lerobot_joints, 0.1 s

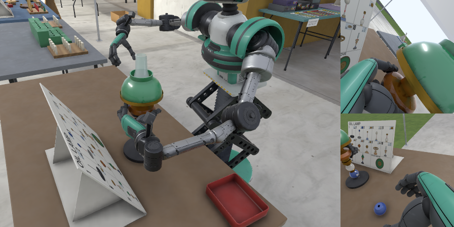R joints 47 71 -33 112 112 -55 16, 475 -169 203, -28 64 -72, 92 40 0, 72, tips 15 3 124, 21 90 125, 4 90 125, -12 91 122, -27 92 108. L joints 49 37 -17 56 129 -98 2, 521 236 186, -60 -80 -1, -80 60 1, 96, tips 15 11 123, 24 -104 125, 6 -105 126, -10 -40 66, -21 -39 59. Torso joints 201. Base. Camera 712 898 618, -34 -76 -55, -92 38 5
{"right_j1.pos": 47.0, "right_j2.pos": 71.0, "right_j3.pos": -33.3, "right_j4.pos": 112.0, "right_j5.pos": 111.7, "right_j6.pos": -55.4, "right_j7.pos": 16.1, "right_grip.pos": 75, "right_thumb_x.pos": 15.0, "right_thumb_y.pos": 3.3, "right_thumb_z.pos": 124.0, "right_index_x.pos": 21.0, "right_index_y.pos": 90.2, "right_index_z.pos": 125.1, "right_middle_x.pos": 4.1, "right_middle_y.pos": 90.3, "right_middle_z.pos": 125.3, "right_ring_x.pos": -12.4, "right_ring_y.pos": 91.3, "right_ring_z.pos": 121.6, "right_little_x.pos": -27.3, "right_little_y.pos": 92.1, "right_little_z.pos": 107.9, "left_j1.pos": 48.9, "left_j2.pos": 37.2, "left_j3.pos": -17.5, "left_j4.pos": 56.0, "left_j5.pos": 129.0, "left_j6.pos": -98.0, "left_j7.pos": 1.9, "left_grip.pos": 100, "left_thumb_x.pos": 14.8, "left_thumb_y.pos": 10.8, "left_thumb_z.pos": 123.4, "left_index_x.pos": 23.7, "left_index_y.pos": -103.8, "left_index_z.pos": 125.0, "left_middle_x.pos": 6.2, "left_middle_y.pos": -105.4, "left_middle_z.pos": 125.7, "left_ring_x.pos": -10.0, "left_ring_y.pos": -40.1, "left_ring_z.pos": 66.3, "left_little_x.pos": -20.9, "left_little_y.pos": -38.5, "left_little_z.pos": 59.1, "t1.pos": 201.2, "forward.pos": 0.0, "left.pos": 0.0, "turn_left.pos": 0.0}

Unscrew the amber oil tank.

{"right_j1.pos": 47.0, "right_j2.pos": 71.0, "right_j3.pos": -33.3, "right_j4.pos": 112.1, "right_j5.pos": 111.7, "right_j6.pos": -55.4, "right_j7.pos": 16.1, "right_grip.pos": 75, "right_thumb_x.pos": 15.1, "right_thumb_y.pos": 3.0, "right_thumb_z.pos": 124.0, "right_index_x.pos": 21.0, "right_index_y.pos": 90.4, "right_index_z.pos": 125.1, "right_middle_x.pos": 4.0, "right_middle_y.pos": 89.7, "right_middle_z.pos": 125.3, "right_ring_x.pos": -12.5, "right_ring_y.pos": 91.1, "right_ring_z.pos": 121.6, "right_little_x.pos": -27.1, "right_little_y.pos": 92.0, "right_little_z.pos": 108.0, "left_j1.pos": 48.9, "left_j2.pos": 37.2, "left_j3.pos": -17.5, "left_j4.pos": 56.0, "left_j5.pos": 129.0, "left_j6.pos": -97.9, "left_j7.pos": 1.9, "left_grip.pos": 95, "left_thumb_x.pos": 14.7, "left_thumb_y.pos": 5.7, "left_thumb_z.pos": 125.1, "left_index_x.pos": 23.7, "left_index_y.pos": -98.8, "left_index_z.pos": 126.0, "left_middle_x.pos": 6.2, "left_middle_y.pos": -101.8, "left_middle_z.pos": 125.7, "left_ring_x.pos": -10.0, "left_ring_y.pos": -40.1, "left_ring_z.pos": 66.3, "left_little_x.pos": -21.2, "left_little_y.pos": -38.2, "left_little_z.pos": 58.7, "t1.pos": 201.2, "forward.pos": 0.0, "left.pos": 0.0, "turn_left.pos": 0.0}
